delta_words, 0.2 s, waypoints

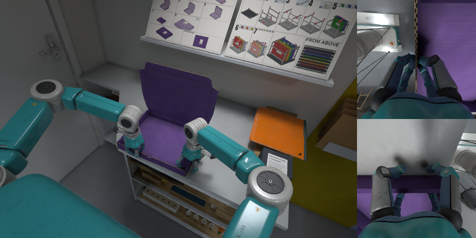R 86 663 451, -1 100 0, -93 -1 -36, 64, tips 0 -35 123, 35 0 123, 0 42 124, -42 0 124. L -154 657 495, -1 100 0, -36 -1 93, 0, tips 0 6 121, 7 0 123, 0 -8 122, -7 0 123. Base. Camera 678, 4 67 74, 100 -6 0

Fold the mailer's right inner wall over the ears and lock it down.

R down 1 away 1 tipaway 0 close 5t500501500i500500500m500494499r505500500 L down 1 tipaway 0 close 1t500472475i458500454m500537460r540499456 B500500500
